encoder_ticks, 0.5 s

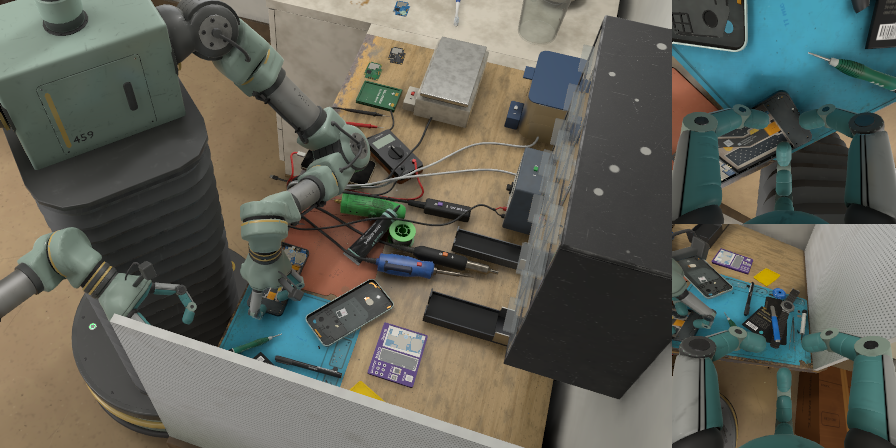R joints 69 35 -116 142 15 -91 -142, 411 -29 140, 71 50 -50, 50 -85 -15, 44, tips 0 -30 132, 26 15 133, -26 15 132. L joints 26 35 -49 127 93 -134 -115, 349 156 11, 7 -8 -99, 66 -74 10, 37, tips 0 27 133, 23 -13 133, -23 -13 132. Torso joints 376. Base. Camera 1015 -79 1259, -50 29 -82, 48 87 1
2836,2452,730,3664,2219,1017,431,44,0,-30,132,26,15,133,-26,15,132,2341,2441,1488,3494,3104,526,741,37,0,27,133,23,-13,133,-23,-13,132,376,0,0,2048

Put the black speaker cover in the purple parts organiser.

2836,2452,730,3664,2218,1018,431,44,0,-29,133,26,15,133,-26,14,133,2336,2439,1490,3490,3096,530,733,37,0,27,133,24,-13,133,-23,-13,133,376,0,0,2048
